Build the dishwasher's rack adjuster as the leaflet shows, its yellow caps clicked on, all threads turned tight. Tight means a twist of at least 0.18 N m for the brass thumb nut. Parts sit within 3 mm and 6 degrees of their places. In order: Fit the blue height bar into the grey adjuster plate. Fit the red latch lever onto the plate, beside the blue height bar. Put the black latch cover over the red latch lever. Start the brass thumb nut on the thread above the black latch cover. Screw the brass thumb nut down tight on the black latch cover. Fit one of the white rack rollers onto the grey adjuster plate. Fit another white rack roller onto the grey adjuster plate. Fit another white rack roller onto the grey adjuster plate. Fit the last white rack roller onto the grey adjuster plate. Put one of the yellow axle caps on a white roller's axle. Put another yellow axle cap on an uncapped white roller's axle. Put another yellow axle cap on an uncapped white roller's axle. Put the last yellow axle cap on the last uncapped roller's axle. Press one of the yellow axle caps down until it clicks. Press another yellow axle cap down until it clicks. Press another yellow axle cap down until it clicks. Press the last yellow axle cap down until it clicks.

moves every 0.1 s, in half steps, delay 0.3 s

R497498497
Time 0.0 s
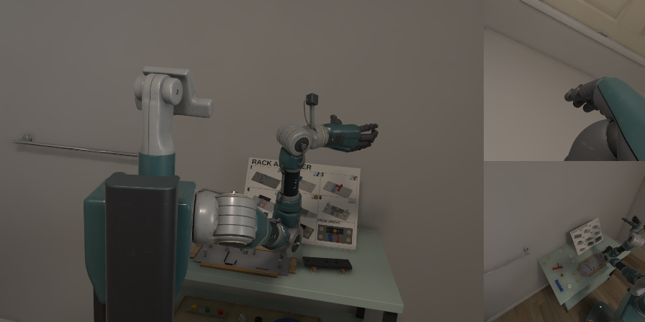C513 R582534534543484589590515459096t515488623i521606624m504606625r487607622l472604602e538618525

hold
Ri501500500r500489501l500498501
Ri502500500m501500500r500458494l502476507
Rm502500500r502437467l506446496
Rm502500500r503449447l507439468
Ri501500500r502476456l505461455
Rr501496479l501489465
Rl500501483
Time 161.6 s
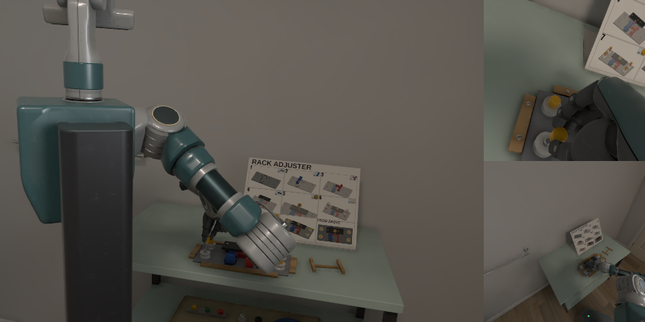C513 R484632547476596511541500591012t515533625i523560626m506560626r490542559l479540554e519586444

Rr500500501l500499501
hold
hold
R496500501
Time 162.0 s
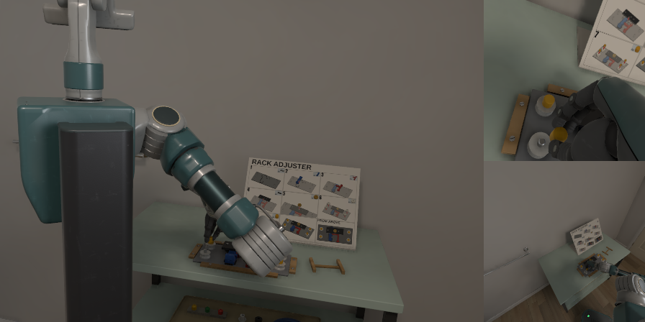C513 R485632548477597512542499591012t515533625i524560626m506561626r490542560l478541554e517588443

hold
R497500501
hold
hold
R488512504496500499500
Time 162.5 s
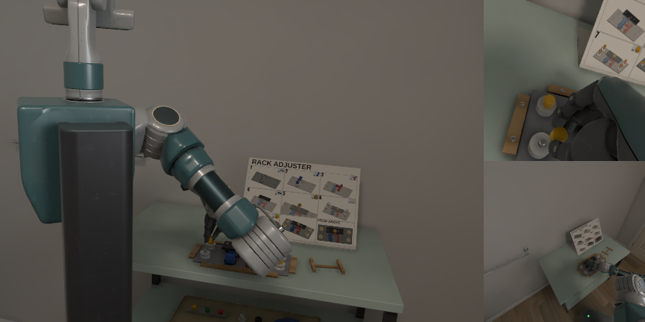C513 R485632548477597512542499591012t515533625i524560626m506561626r490542560l478540554e517588443

R481524506494498500500
R481532506
R488530504496500499500
R493520502
R496510499
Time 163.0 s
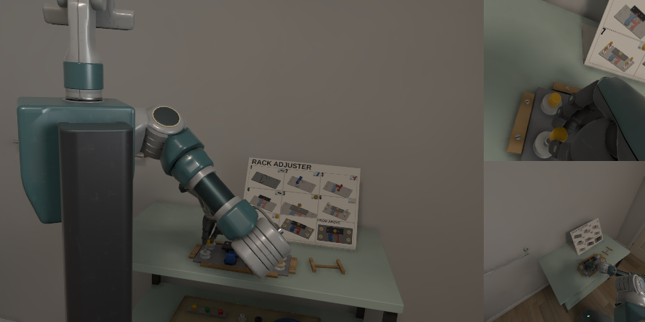C513 R483635549477597509542502591012t515533625i524560626m506561626r490542560l478540554e517590445

R498506499
R500508500
R497510501
R496512499
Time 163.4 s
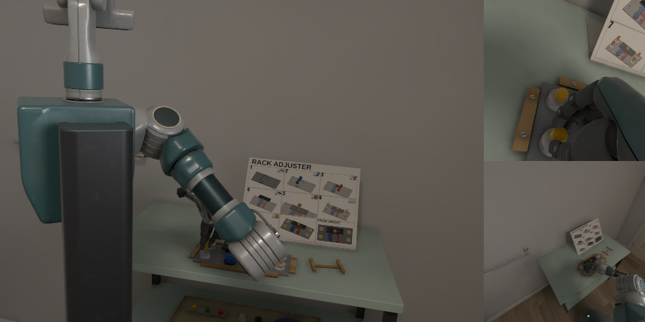C513 R482639549477597508542503591012t515533625i524560626m506561626r490542560l478540554e515592446

hold
hold
hold
R497500501t500503499i500498499m500498499
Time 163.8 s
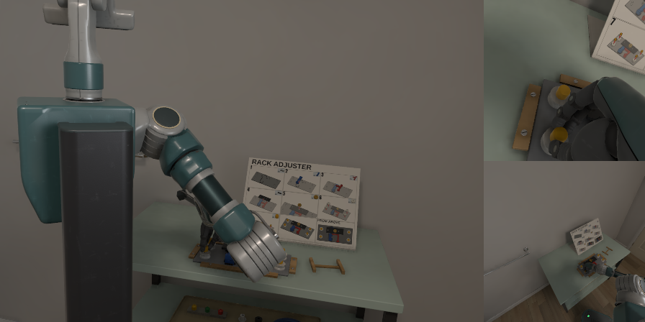C513 R482641549477597508542503591012t515533625i524560626m506561626r490542560l478540554e514593446

Rt501500500i500499500m500499500
R498502499t500499500i500501500m500501500
R498502499t500499500i500502500m500502500
R498498499t500498500i500503500m500503500
R497488501t500497500i500503500m500503500
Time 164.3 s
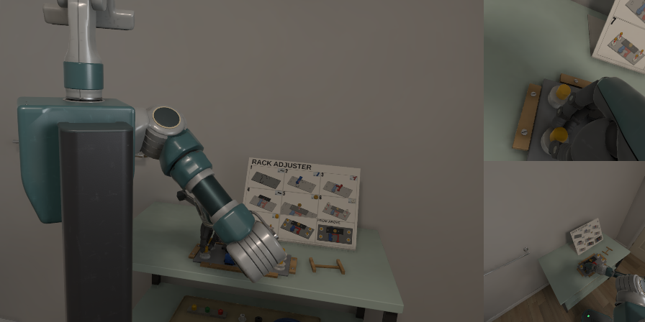C513 R482641549477597508542503591013t515532625i524560625m506561626r490542560l478540554e514593446

R497476501499500496500t500492500i500508500m500508500r500500502l500500502
R497466501496500492500m500506500l500499503
R497462501497500491500t500496499l500499504
R497466501496498492500m500501499r500500502l501499502
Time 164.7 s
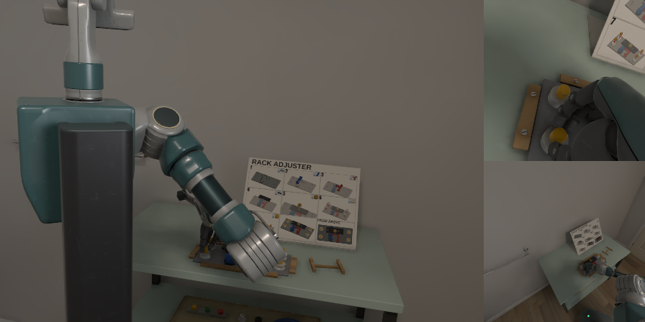C513 R482640549477597508542503591020t515529625i524563626m506564626r490542560l478540555e515593446

R498478499497500495500l501500502
R498492499499500497500r500500502
hold
R496500499r500499501
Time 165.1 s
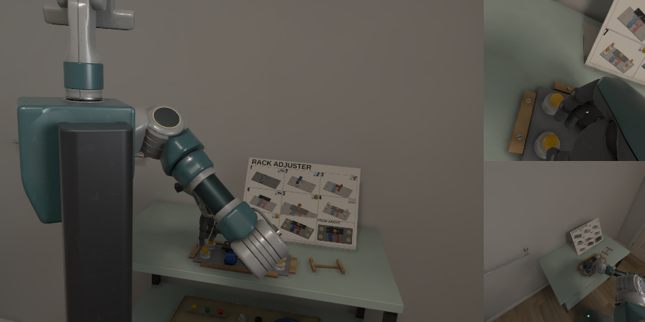C513 R482633549483598505542502591031t515524624i524570626m506570625r490542563l479539558e517592450

R497500501501502498500t500502500i499496500m500498500r500499502e506496508
R500504519500508494500t500505500i499494500m500496500e499512527
R504506539500516487500i500494500m500496500e489534553
R507510561501526479500t500504500i500494500m500496500e475552580
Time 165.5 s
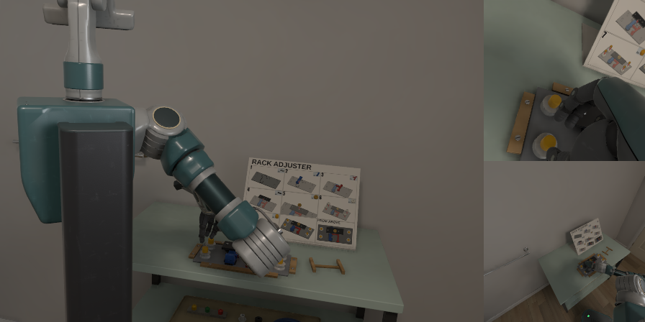C513 R482632549484598505542502591030t515524624i524570626m506570625r490541565l479539559e517592450

R508512572502532475500t500504500i500494500m500496500e470556597
R505508567501528477500i500494500m500496500
R504504550499522483500t500504500i500494499m500496500
R502502526501512490500t500504500i500494499m500496500
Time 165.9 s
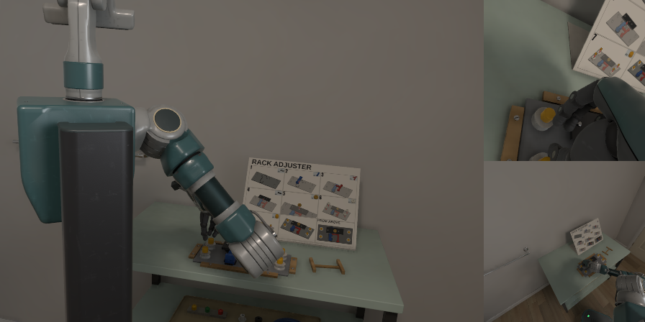C513 R484634558495600507554497584019t515529624i524562626m506565625r490541566l479539559e515598460

R500500506501504496500t500504500i500494500m500496500
Rt500504500m500495500
Rt500504500i500496500m500495500
R498500499500500500500t500504500m500495500
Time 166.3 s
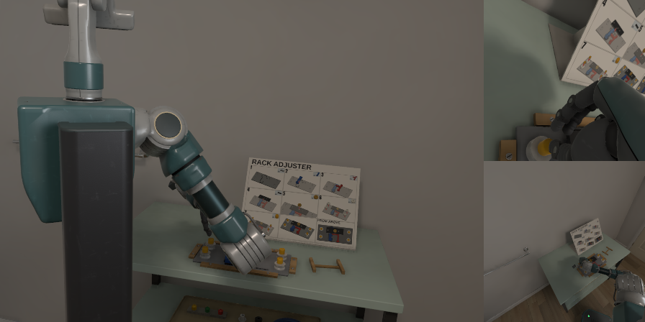C513 R486636567506600507564491576008t515534624i524555625m506560625r490541566l479539559e510605475

R498500499t500504500m500495500
R499506497t499504500m500496500
R500514494t500502500m500499500
R500524494t500503499i499498499m500499499r500500498l500500499
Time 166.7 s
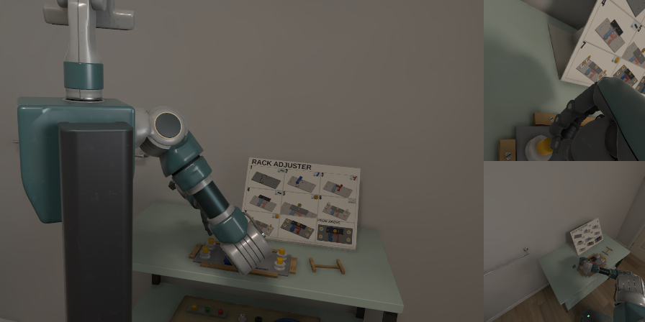C513 R486635567506600507564491576000t515539624i524550625m506554625r490541566l479539559e510605475

R499530496t500503499r500500497l500501498
R499532497m500499500
R499542496t500501500i500499500
R501546496
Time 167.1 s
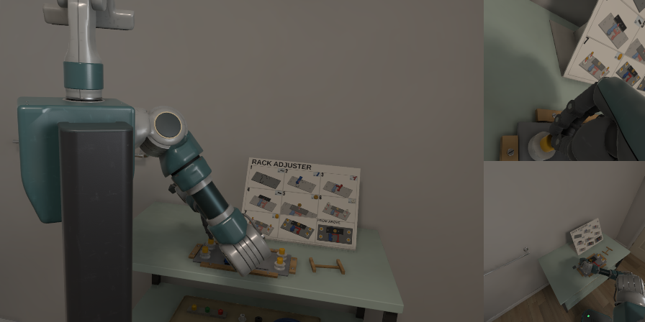C513 R486638566506600507564491576000t515541624i524550625m506552625r490541565l479539559e509606474

R503546497
R503548497
R500548500r500500501e499500496
R502504507500500500500e501498498
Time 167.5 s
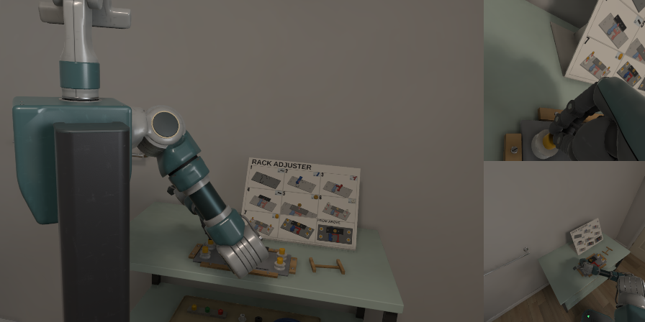C513 R485639566506599509564489576000t515544623i524552626m507553625r490541563l479540557e509606472

hold
hold
hold
Rl500499501
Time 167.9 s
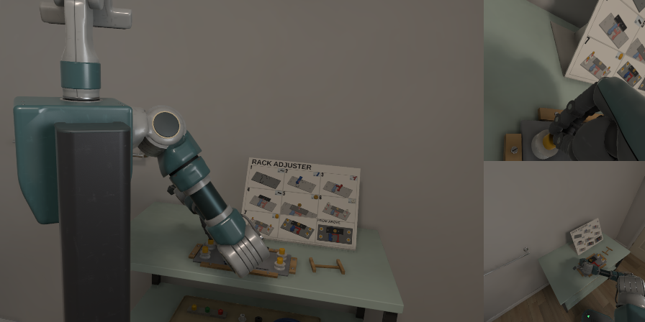C513 R485639567505599510564489576000t514542624i524551626m506552626r490541564l479540557e509606473

R497504497498500499500
R498492499496500499500
R498480499494500498500
R498480499
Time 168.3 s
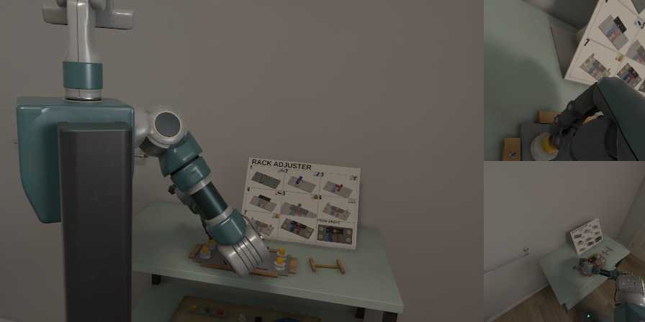C513 R486639567505599510564489576000t515542624i524551626m506552626r490541564l479539558e509606472

R496490499498500499500
hold
R498500499
hold
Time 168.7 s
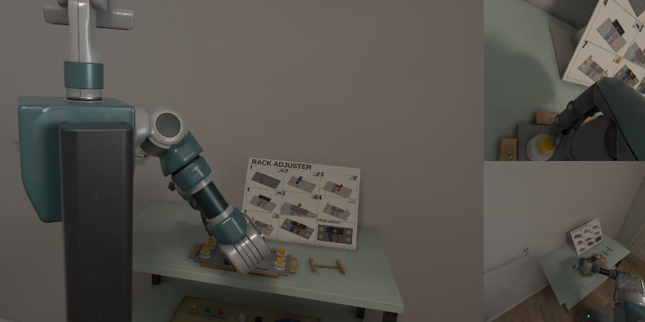C513 R485636567506600507564491577000t515542624i524551626m506552626r490541564l478539558e509606474

hold
R501500498
R501500496
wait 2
R497500495
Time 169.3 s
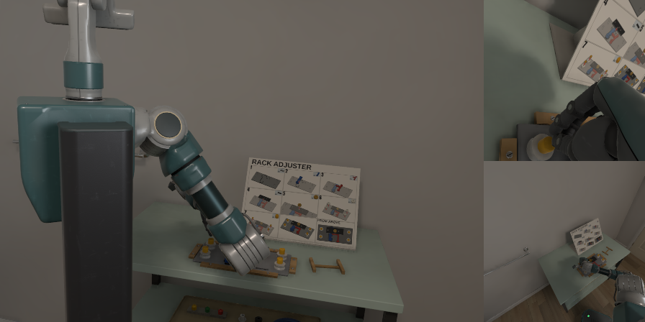C513 R486636567506600506564491577000t515542624i524551626m506552626r490541564l478539558e509606474

R496500480t501504499i499497499m500498499r500500499l500501499
R492500460500502500500r500500498l501501498
R490500440r500500497
R487500430i499498499l500500498e505488441
R490500436r499501498e506484445
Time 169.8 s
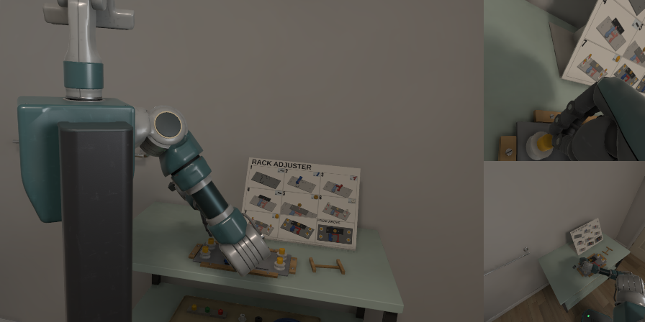C513 R485636564506600506564491577000t515542624i524550626m507552625r490541564l478539558e509605471

R491500451500502500500l500500499e504488457
R494500473
hold
hold
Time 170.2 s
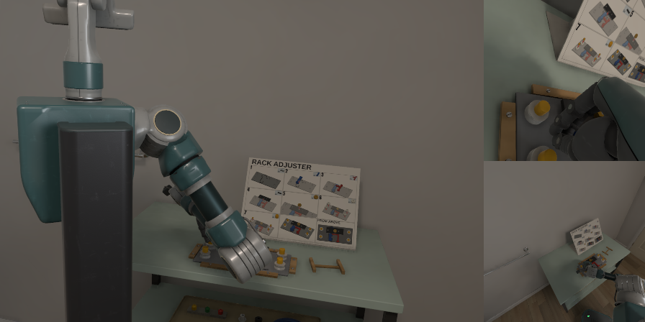C513 R483636552506600506564491576000t515542624i524550625m507552625r490541561l478540556e509604462

hold
hold
R497508501
R497516501
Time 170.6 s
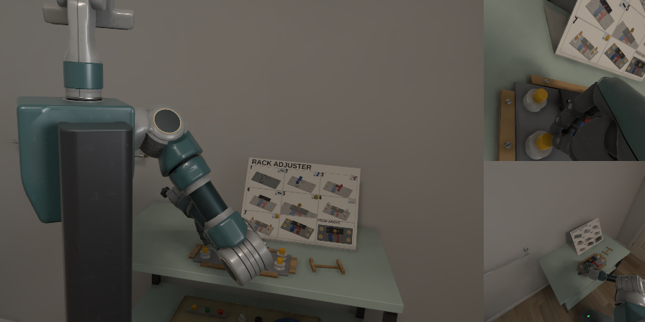C513 R483636549506600506565491576000t515542624i523551625m507552625r490541561l479540555e509603459

R497526501t500502499
R498530499i500498499r500500501
R497536495t501500500m500499499l500500501
R499544496i500498499r500500502
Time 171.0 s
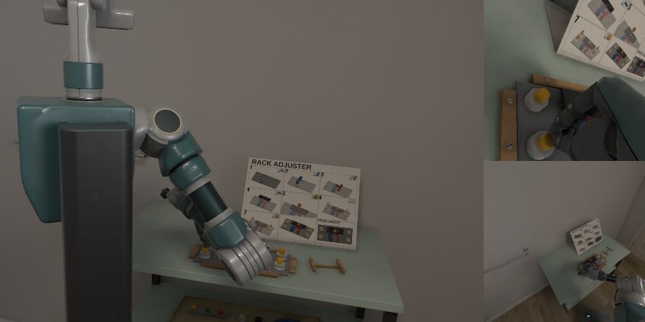C513 R483638549506600506565491576000t515542624i523551625m507552625r490541561l479540555e509603459

R501544496t501497501i499496499l501500501
R503544497r500499502l501500501
R500544500
R497540501l500500501
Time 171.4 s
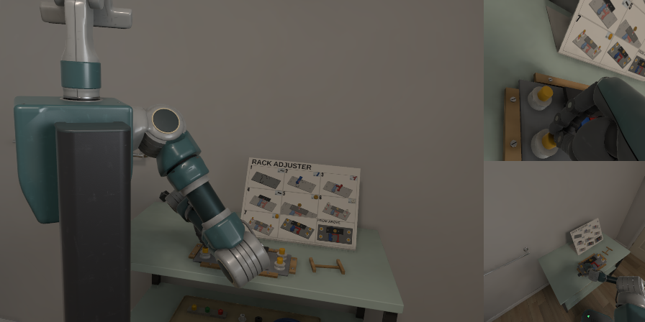C513 R482639549506599509565490576000t515546622i525552626m507554626r490541562l478540556e508603457

R501520503
R505498504e511494506
R505482504
R506474500i499499499
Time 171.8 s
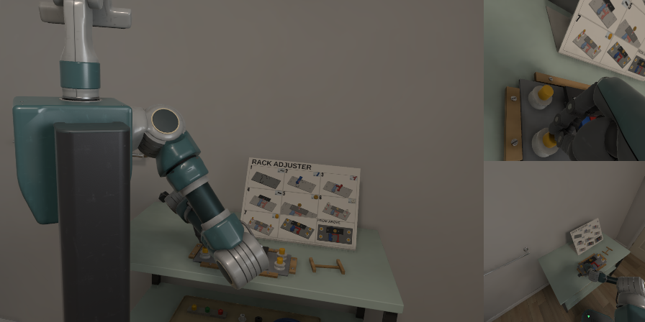C513 R482639549506599508565489575000t515547621i525552626m507555626r490540564l479540557e508604458

R522476497500504500500
R548488501500508500500
R582498508500514500500i500499500
R606502512500518500500e523472482
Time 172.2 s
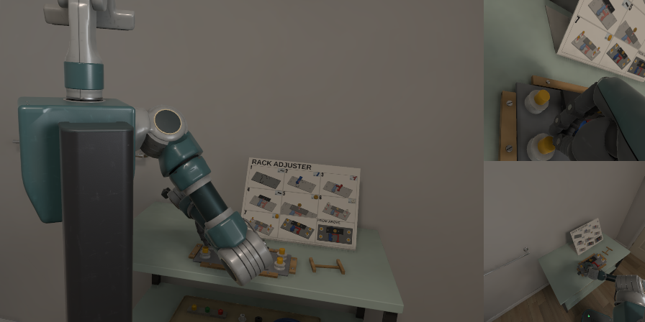C513 R483637550506600506565491576000t515542623i524550625m507552625r490540564l478540557e509603459

R618500514500520500500e526472485
R620500512501520498500e522476490
R620500512501520498500e518482496
R618498512501520498500e516484503
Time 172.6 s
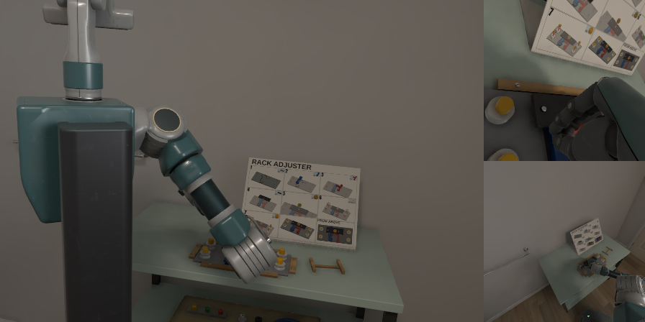C513 R499635551506600505571492570000t515542624i524551626m507552625r490540564l478540557e512599456

R616498513501518498500e516486509
R610500511501518498500e516488516
R590502509500516500500e513490517
R565500507500512500500
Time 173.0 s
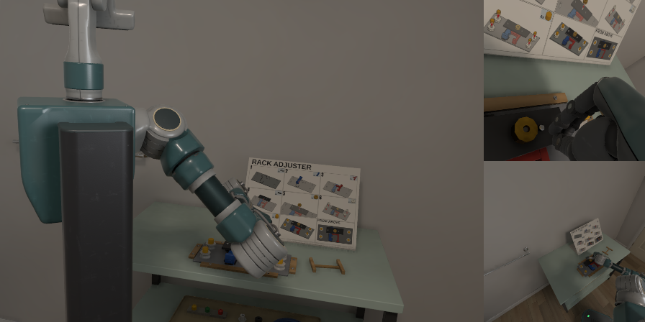C513 R527635554507600505582492557000t515542624i524551626m507552625r490540564l478540557e517594455

R532500504
hold
R498498499
hold
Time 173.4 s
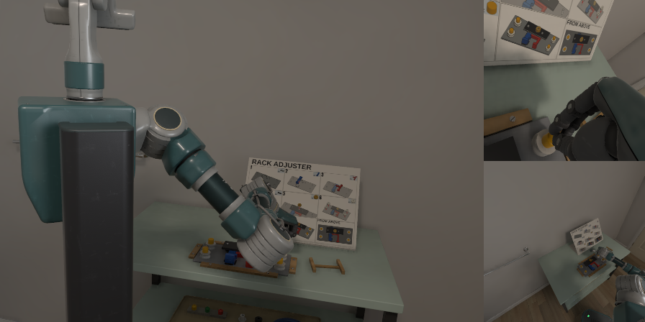C513 R544635555507600504586492550000t515542624i524551626m507552625r490540564l478540557e519593457

R498502499
R497510501
R496518501
R496524501
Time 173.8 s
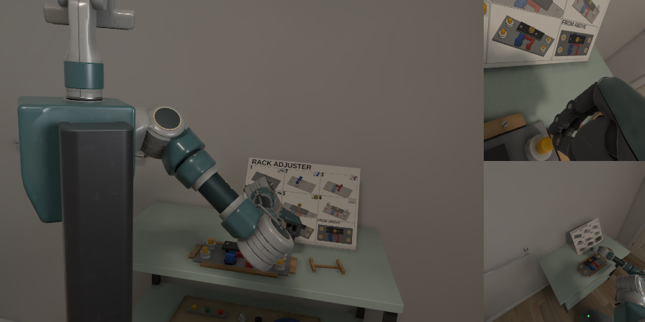C513 R545635555507600504587492549000t515542624i524551626m507552625r490540564l478540557e519592457

R496530499
R497532497498500499500
R497540497
R499540496
